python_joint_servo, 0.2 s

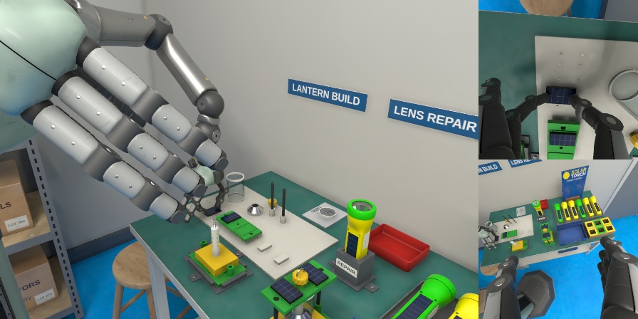R joints 114 78 -77 141 -70 11 -142, 457 -204 484, 53 43 -73, 60 -80 -3, 126, tips 0 -75 145, 23 74 147, 0 74 147, -23 74 147. L joints 77 76 -119 111 -51 -16 -15, 341 420 31, -1 -1 -100, 71 71 -1, 31, tips 0 26 144, 23 -92 138, 0 -22 145, -23 -93 137. Torso joints 841. Base. Camera 569 -464 587, -14 90 -41, 99 14 -2
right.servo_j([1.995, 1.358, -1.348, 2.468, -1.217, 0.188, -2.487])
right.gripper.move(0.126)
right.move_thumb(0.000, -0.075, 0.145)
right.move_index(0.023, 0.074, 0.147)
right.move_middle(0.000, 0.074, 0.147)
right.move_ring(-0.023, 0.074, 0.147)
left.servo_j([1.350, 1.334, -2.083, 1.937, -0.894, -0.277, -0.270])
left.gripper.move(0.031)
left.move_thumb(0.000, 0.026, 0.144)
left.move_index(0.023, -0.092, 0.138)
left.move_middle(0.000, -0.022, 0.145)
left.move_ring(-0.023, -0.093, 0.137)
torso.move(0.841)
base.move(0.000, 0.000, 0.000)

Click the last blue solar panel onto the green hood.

right.servo_j([1.996, 1.359, -1.347, 2.470, -1.217, 0.189, -2.486])
left.servo_j([1.367, 1.355, -2.071, 1.984, -0.919, -0.319, -0.249])
left.gripper.move(0.016)
left.move_thumb(0.000, 0.021, 0.143)
left.move_index(0.023, -0.088, 0.141)
left.move_middle(0.000, -0.015, 0.143)
left.move_ring(-0.023, -0.091, 0.139)
